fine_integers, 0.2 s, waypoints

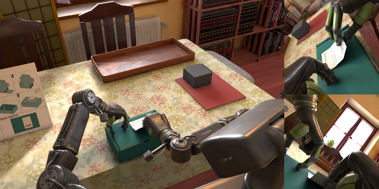R 519 48 859, 71 8 -70, 70 8 71, 0, tips 15 43 124, 20 53 126, 4 54 125, -12 49 122, -28 50 109. L 572 148 837, 1 -2 -100, -25 97 -2, 36, tips 14 -20 125, 24 -69 126, 6 -71 126, -10 -40 66, -21 -39 59. Base. Camera -175 294 1544, 77 -26 -58, -35 -93 -5
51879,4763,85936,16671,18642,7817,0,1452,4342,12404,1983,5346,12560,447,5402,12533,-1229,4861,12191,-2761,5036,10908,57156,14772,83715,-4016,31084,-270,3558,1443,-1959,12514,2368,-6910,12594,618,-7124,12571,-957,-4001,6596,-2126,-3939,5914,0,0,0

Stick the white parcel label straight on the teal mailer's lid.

51957,4775,85899,16682,18663,7795,0,1596,6069,11696,1974,4132,12057,444,4913,12244,-1229,4853,12191,-2734,5087,10902,57231,14914,82815,-4122,31193,37,2097,1553,-3659,12203,2373,-6915,12598,618,-6624,12671,-963,-4001,6610,-2090,-3954,5902,6,-2,-1
